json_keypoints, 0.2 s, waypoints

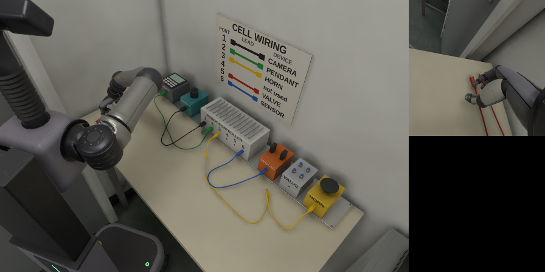R 432 118 52, -9 -14 -99, -29 95 -11, 13, tips 12 22 104, 13 57 106, 5 37 62, -8 34 55. Base. Camera -305 -591 905, 65 23 -72, 33 -94 -1
{"arm": {"points": [442.8, 134.6, 170.3, 437.3, 102.0, 53.8, 427.7, 133.0, 50.1], "thumb": [12.3, 21.7, 104.2], "index": [12.6, 57.2, 105.5], "middle": [5.3, 36.7, 62.0], "ring": [-8.1, 33.9, 55.2]}, "base": [0.0, 0.0, 0.000]}

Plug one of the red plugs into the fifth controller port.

{"arm": {"points": [480.0, 142.6, 162.6, 445.7, 127.1, 47.6, 448.7, 159.2, 46.8], "thumb": [12.4, 21.8, 104.2], "index": [12.6, 57.6, 105.5], "middle": [5.1, 36.1, 61.5], "ring": [-8.1, 33.9, 55.3]}, "base": [-0.1, 0.0, 0.000]}
